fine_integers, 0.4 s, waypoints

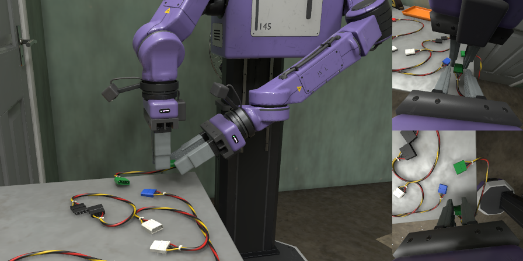R 436 -380 852, 0 0 -100, -100 -5 0, 20. L 435 -343 845, 4 -86 -50, -100 -5 0, 34. Camera 1122 -460 1115, -94 20 -28, 21 98 1
43646,-38003,85231,-22795,21599,-6,2028,43513,-34261,84546,16289,-15515,9427,3371

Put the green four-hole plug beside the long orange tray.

43674,-38168,85271,-22765,21608,11,6,43400,-33566,85597,16292,-15508,9437,3371
